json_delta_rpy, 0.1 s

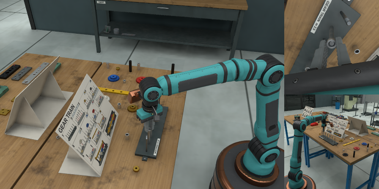R 630 434 974, 0 0 -100, 57 82 0, 18. Base. Camera 313 1238 1818, 32 -73 -60, -92 -40 0

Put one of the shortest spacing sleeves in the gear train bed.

{"arm": {"position": {"x": -0.1, "y": 0.3, "z": -10.5}, "grip": 0.08}}
